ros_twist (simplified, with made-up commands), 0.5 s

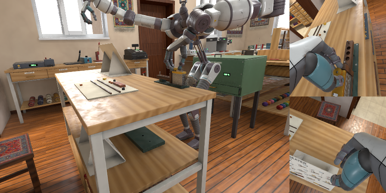R 853 -383 1299, -51 19 -84, 86 11 -50, 30, tips 21 33 153, 30 83 154, 6 83 154. L 574 520 926, 0 0 -100, -58 81 0, 19, tips 22 -41 152, 33 -79 154, 9 -80 154. Camera 1109 1272 1034, -39 -88 -29, -91 42 -4

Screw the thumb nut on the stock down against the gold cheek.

right_twist: {linear: {x: 0.000, y: -0.001, z: 0.000}, angular: {x: 0.00, y: 0.00, z: 0.00}}
right_gripper: {position: 0.029}
right_thumb: {thumb_x: 0.000, thumb_y: 0.000, thumb_z: 0.000}
right_index: {index_x: 0.000, index_y: 0.000, index_z: 0.000}
right_middle: {middle_x: 0.000, middle_y: 0.000, middle_z: 0.000}
left_twist: {linear: {x: 0.002, y: 0.002, z: -0.002}, angular: {x: -0.01, y: 0.01, z: -1.80}}
left_gripper: {position: 0.002}
left_thumb: {thumb_x: 0.000, thumb_y: -0.005, thumb_z: -0.002}
left_index: {index_x: 0.000, index_y: 0.003, index_z: -0.001}
left_middle: {middle_x: 0.000, middle_y: 0.003, middle_z: -0.001}
